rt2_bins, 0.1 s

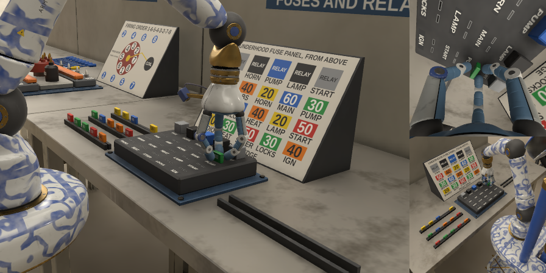R 462 -143 943, -5 -3 -100, 100 -2 -5, 21, tips 0 -22 146, 13 10 144, -13 10 144. Base. Camera -113 -846 1258, 58 76 -29, 80 -60 3

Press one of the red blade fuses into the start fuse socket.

0 127 130 135 128 128 128 202 128 129 128 128 128 128 128 128 128 128 128 128
